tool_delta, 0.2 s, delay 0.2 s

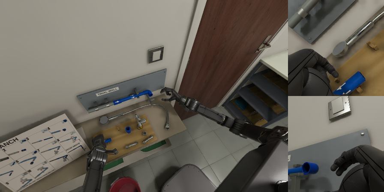R 105 681 497, -97 23 0, -18 -74 65, 36, tips 12 15 104, 20 64 105, 6 63 105, -9 34 55, -18 33 50. L -250 770 234, -6 98 18, 37 19 -91, 21, tips 13 -17 104, 13 -63 105, 5 -36 62, -9 -34 56, -17 -33 50. Base. Camera 826, -2 81 59, 100 2 0

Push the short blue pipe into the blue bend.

R500500500500500500501t500499500i500500500m500500500r500500499l500500500 L496496503499499499499t500500500i500500500m500500500r500500500l500500500 B500500500
